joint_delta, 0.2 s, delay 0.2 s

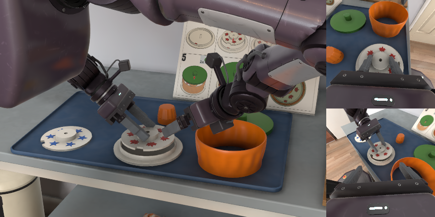R joints -20 83 -17 123 -24 12 -136, 375 -180 135, 31 73 -61, 92 -39 0, 110. L joints 55 41 -96 101 -19 -8 -125, 436 -35 58, 22 -71 -67, -96 -29 -1, 50. Torso joints 738. Base. Camera -477 -595 599, 79 45 -41, 48 -88 -2

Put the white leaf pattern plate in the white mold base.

L481483491464522512479490 B500500500
